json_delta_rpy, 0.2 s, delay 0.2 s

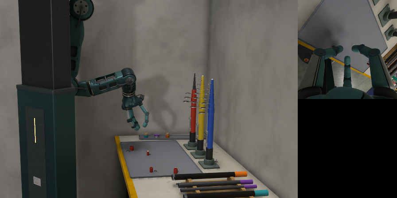R 283 -161 120, 10 -36 -93, -48 -84 27, 28, tips 0 -22 152, 19 11 152, -20 11 152. Base. Camera -1062 -1232 548, 79 59 -17, 61 -80 1

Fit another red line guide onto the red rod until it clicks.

{"arm": {"position": {"x": -6.4, "y": 5.9, "z": -20.7}, "rotation": {"roll": 5.4, "pitch": 1.1, "yaw": -4.3}}}
